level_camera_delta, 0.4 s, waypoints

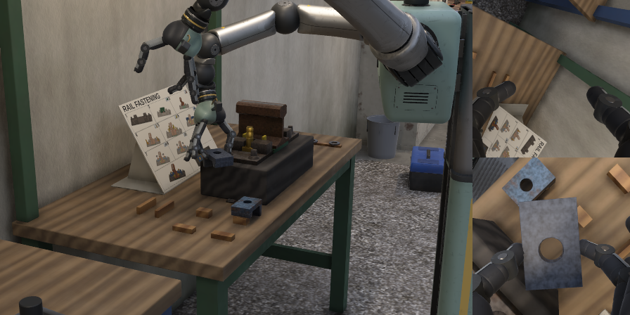R -53 583 1925, 19 90 -38, -90 0 -44, 49, tips 0 -34 145, 23 78 145, 0 33 146, -23 84 143. L -183 312 1627, -56 82 7, -83 -56 -6, 72, tips 0 46 145, 23 -102 130, 0 -44 147, -23 -102 129. Base. Camera 752, 0 30 95, 100 0 0

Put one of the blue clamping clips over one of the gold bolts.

R515474526500450500485t500529490i500500500m500456481r500505496 L500499500500500500500t500499500i500498499m500500500r500500500 B500500500
